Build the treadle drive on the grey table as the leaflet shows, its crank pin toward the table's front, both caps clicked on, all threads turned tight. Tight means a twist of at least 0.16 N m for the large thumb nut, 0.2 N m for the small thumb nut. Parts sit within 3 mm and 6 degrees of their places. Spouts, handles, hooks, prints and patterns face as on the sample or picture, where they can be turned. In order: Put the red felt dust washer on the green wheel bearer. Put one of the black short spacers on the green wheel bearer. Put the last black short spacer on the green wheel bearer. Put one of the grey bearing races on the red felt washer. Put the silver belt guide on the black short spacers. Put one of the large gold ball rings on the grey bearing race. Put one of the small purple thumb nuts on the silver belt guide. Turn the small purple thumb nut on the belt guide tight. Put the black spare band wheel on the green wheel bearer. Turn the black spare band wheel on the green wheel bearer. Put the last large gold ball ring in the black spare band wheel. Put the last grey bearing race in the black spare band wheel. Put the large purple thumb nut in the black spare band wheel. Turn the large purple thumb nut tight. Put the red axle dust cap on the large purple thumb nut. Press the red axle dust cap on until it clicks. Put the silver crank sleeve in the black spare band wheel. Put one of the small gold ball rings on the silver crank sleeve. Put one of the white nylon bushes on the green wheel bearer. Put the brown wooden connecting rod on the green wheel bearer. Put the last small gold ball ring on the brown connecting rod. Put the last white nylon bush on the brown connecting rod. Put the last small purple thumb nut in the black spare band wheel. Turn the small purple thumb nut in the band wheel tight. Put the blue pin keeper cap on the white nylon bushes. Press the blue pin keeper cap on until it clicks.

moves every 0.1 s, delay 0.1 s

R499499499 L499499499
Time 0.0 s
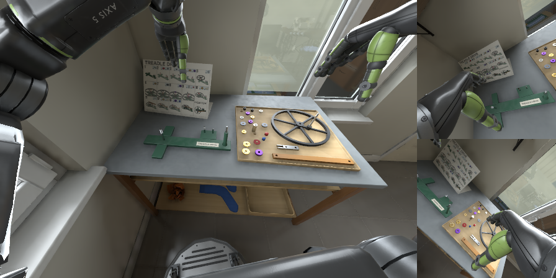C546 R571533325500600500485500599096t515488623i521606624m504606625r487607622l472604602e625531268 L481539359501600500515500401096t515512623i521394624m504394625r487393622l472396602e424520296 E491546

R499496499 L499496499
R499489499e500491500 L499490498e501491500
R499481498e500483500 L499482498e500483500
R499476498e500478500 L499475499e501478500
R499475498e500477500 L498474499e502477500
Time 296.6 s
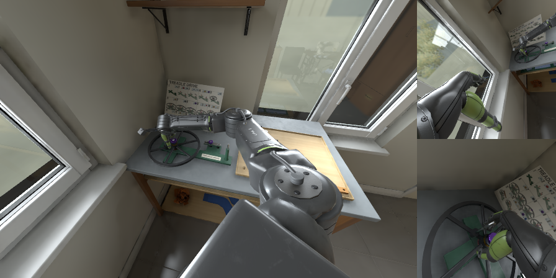C542 R445632389500600500466500594051t515515624i524579626m507582625r490540566l478539559e529571351 L420528210490596525535527410096t515512623i521394624m504394625r487393622l472396602e402546138 E452542

R535500509e531493501
R531501516m498490499
R520500519m499491499
R500500519i498493500m500498500
R481499517i499499500m500501500
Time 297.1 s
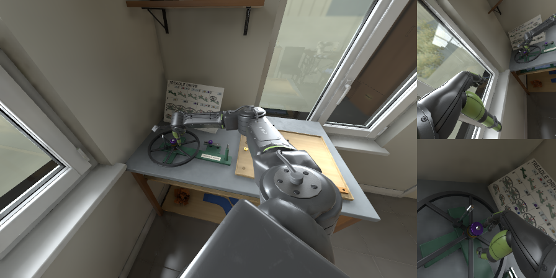C542 R454632397500600500466500594049t515515624i524579626m506578625r490540566l478539559e535570351 L420528210490596525535527410096t515512623i521394624m504394625r487393622l472396602e401546138 E452542

R469499506
R467499493i500501500
R474498479t503503500
R487498473t505507500e495499500
R505499478t501502500
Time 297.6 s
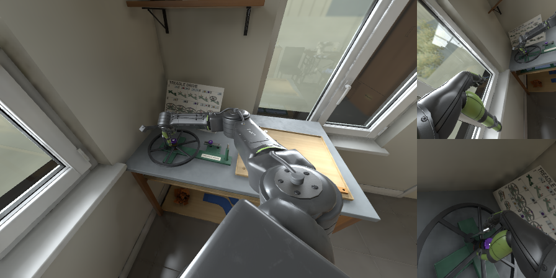C542 R441632391500600500466500594050t515514624i523579626m506579625r490540566l478539559e524571350 L420528210490596525535527410096t515512623i521394624m504394625r487393622l472396602e402546138 E452542

R520498488
R530499500
R534501509
R531501516m498490499
R520501518499501500500m499492499
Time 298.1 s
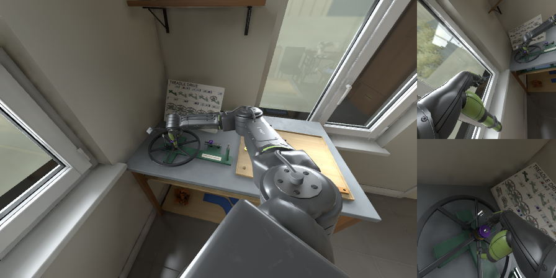C542 R454632392500600500466500594053t515515624i524584626m506580625r490540566l478539559e537570351 L420528210490596525535527410096t515512623i521394624m504394625r487393622l472396602e402546138 E452542

R500500519i499493499m500498500
R480499517i500499500m500501500
R469499506e466500500
R467499492
R474498479
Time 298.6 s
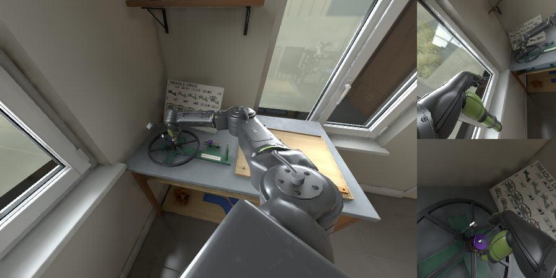C542 R447632398500600499467501594055t510509624i524579626m506579625r490540566l478539559e529570351 L420528210490596525535527410096t515512623i521394624m504394625r487393622l472396602e401546138 E452542

R487498474t505507500
R506500478t501502500
R520499487
R529499499
R534500509m500497500
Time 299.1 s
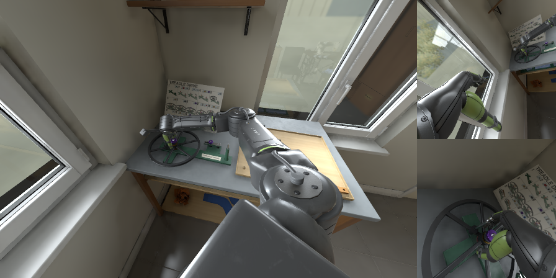C542 R447632389499600500466499594054t515515624i524579626m508588626r490540566l478539559e532570351 L420528210490596525535527410096t515512623i521394624m504394625r487393622l472396602e402546138 E452542

R532501516m498490499
R520501519m499491499
R499499520i499493500m500498500e489497501
R480499517i500498500m500501500
R469499506i500500499
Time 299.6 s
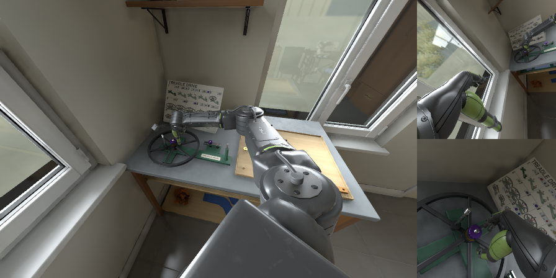C542 R453632398499600500467500594049t515515624i524579626m506578625r490540566l478539559e535570351 L420528210490596525535527410096t515512623i521394624m504394625r487393622l472396602e401546138 E452542

R468500492i500501500
R475498479i500501500
R487498474t505507500
R505499478t501502500
R520499488
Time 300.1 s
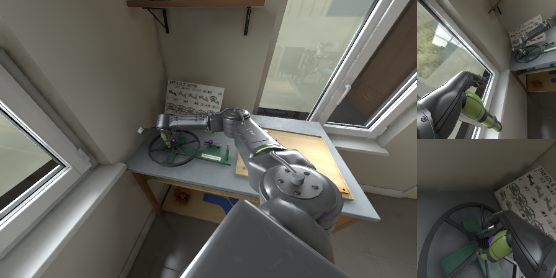C542 R442632390500600500467500594050t515515624i524579625m506579625r490540566l478539559e525571350 L420528210490596525535527410096t515512623i521394624m504394625r487393622l472396602e402546138 E452542

R529499499
R534500509e527493502
R531501516m498490499
R520501518i498494500m499491499
R500499520i498493500m500498500
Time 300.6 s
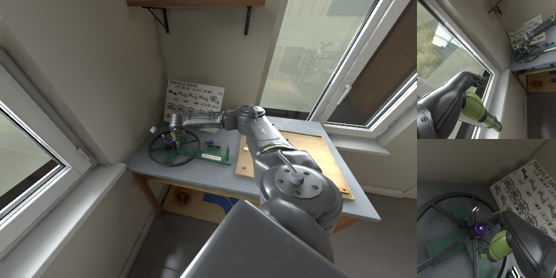C542 R455632395500600500467500594050t515515624i524580626m506578625r490540566l478539559e537569351 L420528210490596525535527410096t515512623i521394624m504394625r487393622l472396602e401545138 E452542

R481499517i500498500m500501500
R469499505
R469499493i500501500
R485498486i500501500
R504498486t505506500
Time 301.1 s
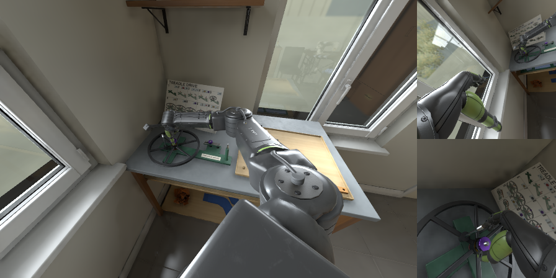C542 R444632396500600499466501594053t513511624i524579626m506579625r490540566l478539559e526571350 L420528210490596525535527410096t515512623i521394624m504394625r487393622l472396602e401545138 E452542

R510499491500498500500t502502500
R506499497500494500500t501500500
R502500499500491500500t499500500
R502500500500488500500
R502499500500485500500e510495501
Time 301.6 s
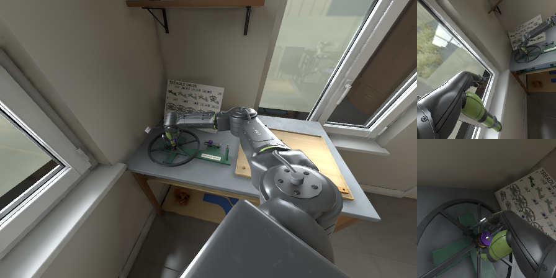C542 R447632393500600500454500589050t515515624i524579626m506579625r490540566l478539559e531570351 L420528210490596525535527410096t515512623i521394624m504394625r487393622l472396602e401545138 E452542

R502499500500484500500
R503499500500484500500
R503499500500484500500
R502499501500484500500
R502499500499484500500
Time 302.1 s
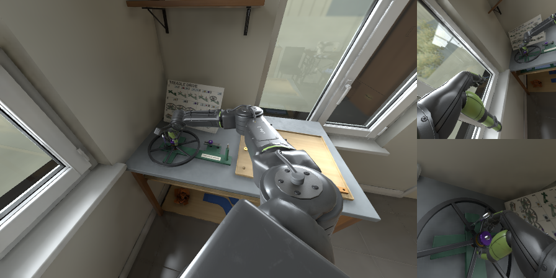C542 R447633394500600500429500571050t515515624i524579626m506579625r490540566l478539559e536569351 L420528210490596525535527410096t515512623i521394624m504394625r487393622l472396602e401546138 E452542

R502499500500484500500
R502499500500484500500
R502499500500486500500
R503499501500488501500
R502499500500491500500
